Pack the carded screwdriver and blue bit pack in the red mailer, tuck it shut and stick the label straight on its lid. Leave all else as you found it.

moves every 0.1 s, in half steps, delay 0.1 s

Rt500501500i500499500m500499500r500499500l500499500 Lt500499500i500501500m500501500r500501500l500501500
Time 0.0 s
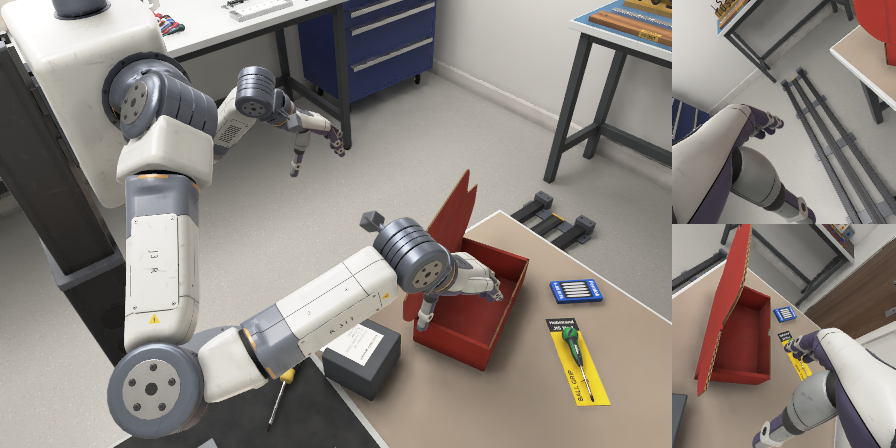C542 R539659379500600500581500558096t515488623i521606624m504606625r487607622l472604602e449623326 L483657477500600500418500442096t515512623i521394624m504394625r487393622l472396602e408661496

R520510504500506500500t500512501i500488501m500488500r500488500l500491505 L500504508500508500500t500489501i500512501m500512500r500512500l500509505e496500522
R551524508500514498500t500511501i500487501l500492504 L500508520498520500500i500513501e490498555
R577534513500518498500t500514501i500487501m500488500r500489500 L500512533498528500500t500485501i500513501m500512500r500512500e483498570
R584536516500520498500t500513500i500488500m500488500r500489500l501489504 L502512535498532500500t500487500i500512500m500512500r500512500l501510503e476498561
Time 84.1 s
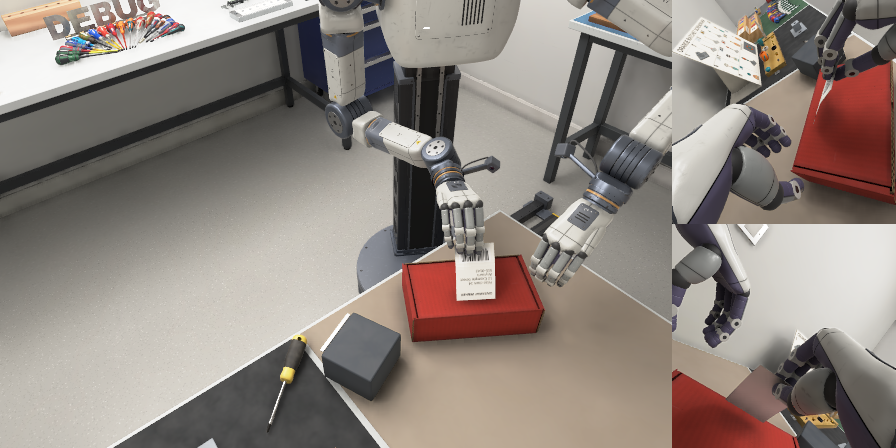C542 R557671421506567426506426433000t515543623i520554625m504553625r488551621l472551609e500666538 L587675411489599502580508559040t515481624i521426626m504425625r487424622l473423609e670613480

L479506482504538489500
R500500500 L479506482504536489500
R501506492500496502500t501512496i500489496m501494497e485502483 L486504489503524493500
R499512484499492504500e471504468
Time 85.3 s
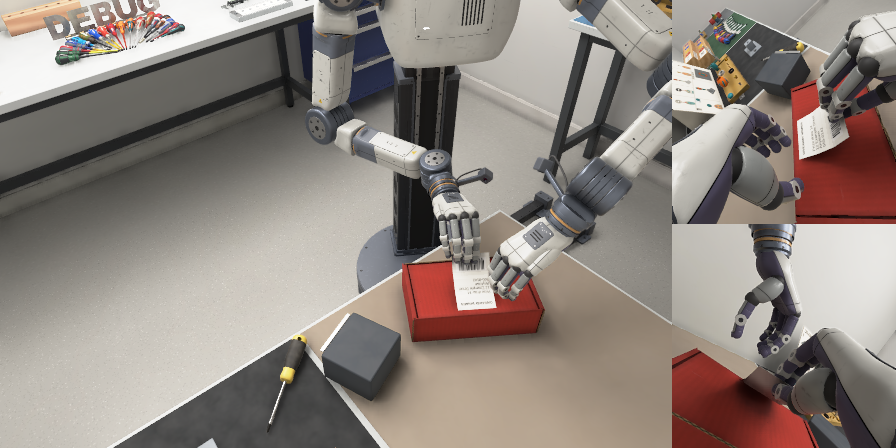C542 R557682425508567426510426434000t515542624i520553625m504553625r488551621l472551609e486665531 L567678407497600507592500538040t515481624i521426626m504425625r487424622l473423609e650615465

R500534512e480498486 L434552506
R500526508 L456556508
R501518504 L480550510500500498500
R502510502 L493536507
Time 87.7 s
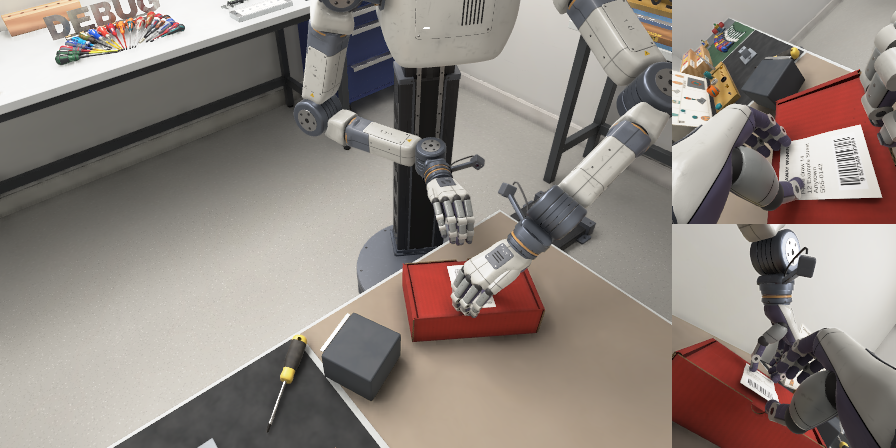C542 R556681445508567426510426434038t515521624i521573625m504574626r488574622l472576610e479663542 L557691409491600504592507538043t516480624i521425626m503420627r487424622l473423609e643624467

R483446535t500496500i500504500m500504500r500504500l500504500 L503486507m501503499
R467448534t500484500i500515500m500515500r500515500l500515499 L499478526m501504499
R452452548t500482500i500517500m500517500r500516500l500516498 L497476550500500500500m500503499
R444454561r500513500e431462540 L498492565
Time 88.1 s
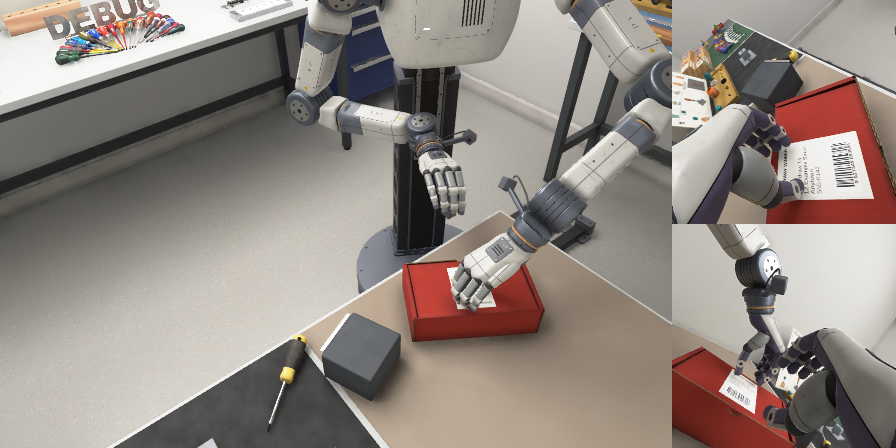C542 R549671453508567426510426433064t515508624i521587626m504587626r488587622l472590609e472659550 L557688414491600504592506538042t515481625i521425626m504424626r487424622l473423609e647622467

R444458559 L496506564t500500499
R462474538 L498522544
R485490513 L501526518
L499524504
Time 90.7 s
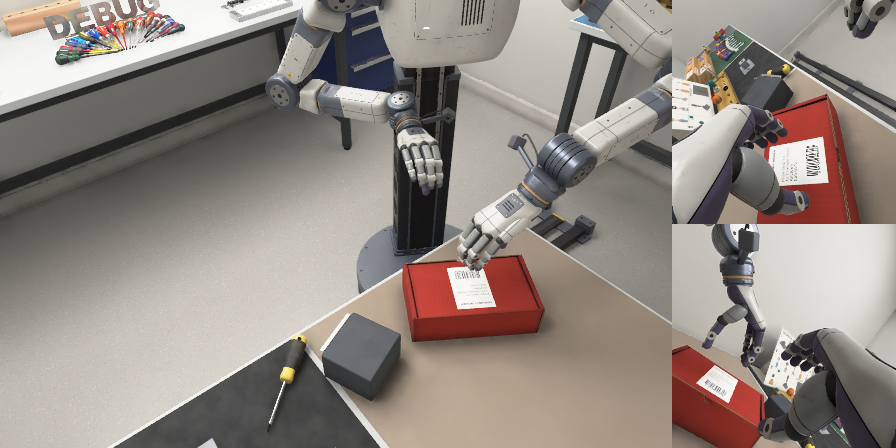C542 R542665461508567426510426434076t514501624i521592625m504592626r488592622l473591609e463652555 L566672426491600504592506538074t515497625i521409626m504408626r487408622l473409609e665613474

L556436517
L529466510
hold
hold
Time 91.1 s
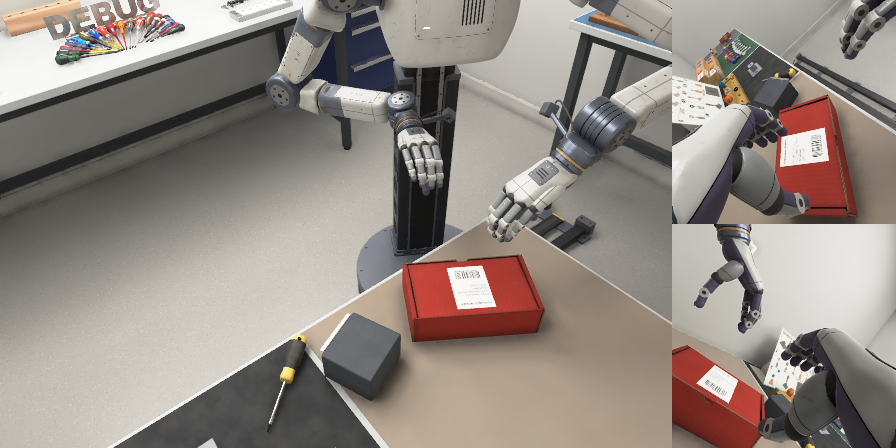C542 R542665461508567426510426434076t514501624i521592625m504592626r488592622l473591609e463652555 L576661429491600504592507538075t515498625i521409626m504408625r487408622l473406608e671608478

hold
L500500500
hold
hold
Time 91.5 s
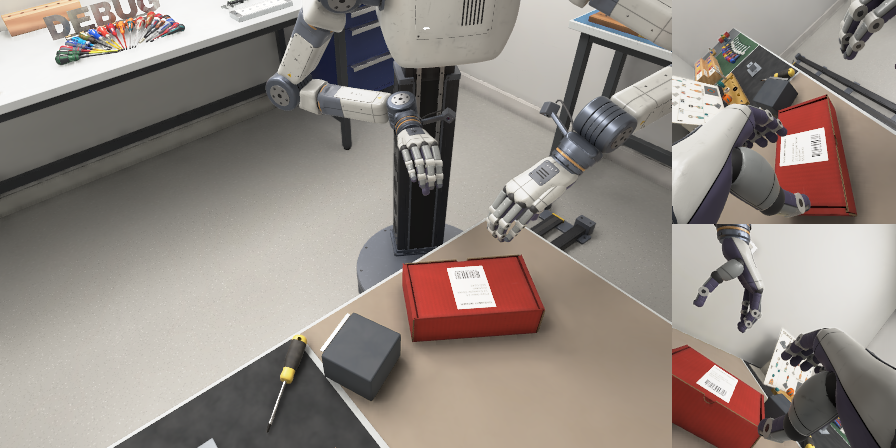C542 R542665461508567426510426434076t514501624i521592625m504592626r488592622l473591609e463652555 L576662429492600504592506538075t515498625i521409626m504408625r487408622l473406608e671608478

hold
hold
hold
hold
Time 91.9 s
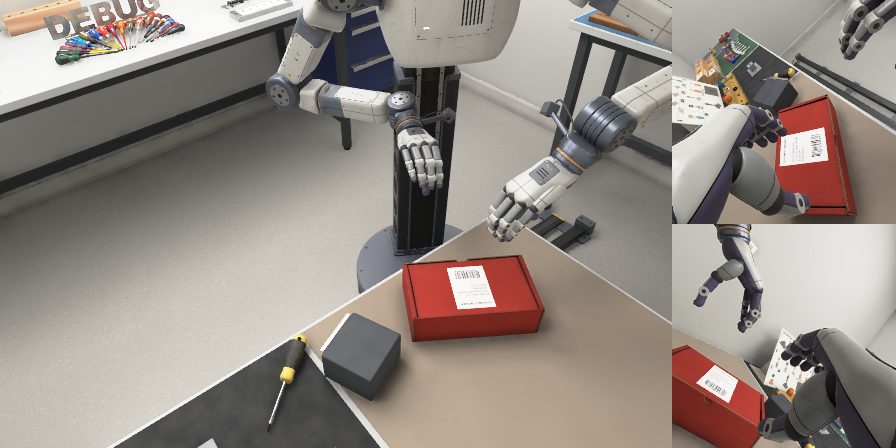C542 R542665461508567426510426434076t514501624i521592625m504592626r488592622l473591609e463652555 L576662428492600504592506538075t515498625i521409626m504408625r487408622l473406608e671608478

hold
hold
hold
hold
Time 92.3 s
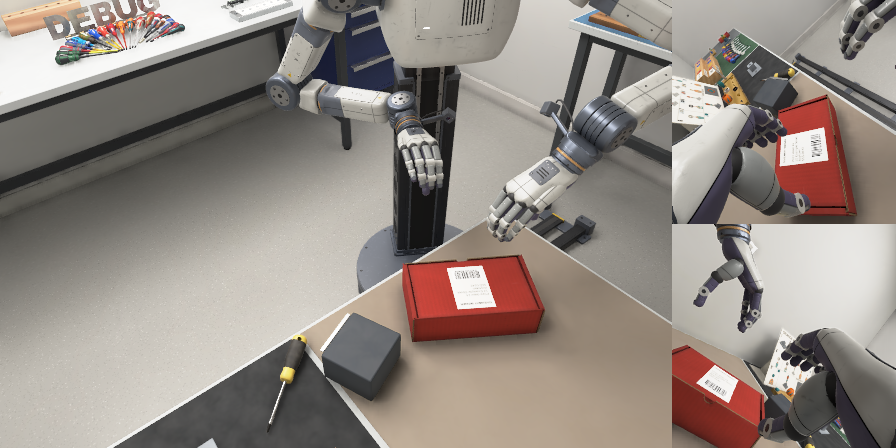C542 R542665461508567426510426434076t514501624i521592625m504592626r488592622l473591609e463652555 L576662429492600504592506538075t515498625i521409626m504408625r487408622l473406608e671608478

done
